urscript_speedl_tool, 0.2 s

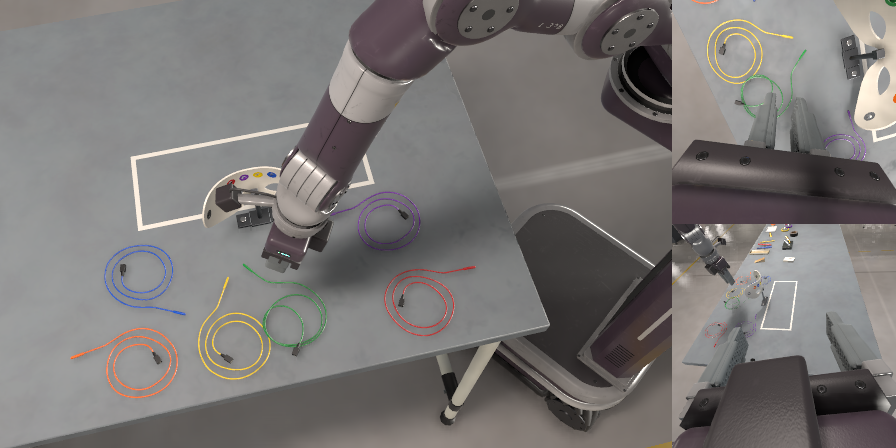R 300 632 860, -88 31 -37, -41 -8 91, 94. L -88 860 411, -26 97 4, 27 4 96, 20. Camera 1001, -1 88 47, 100 1 0

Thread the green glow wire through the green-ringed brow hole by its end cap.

speedl(in_tool([0.000, 0.000, 0.000, 0.00, 0.00, 0.00]), a=5) # right
rq_move(0) # right
speedl(in_tool([0.100, -0.017, 0.124, -0.06, -0.43, 0.29]), a=5) # left
rq_move(200) # left
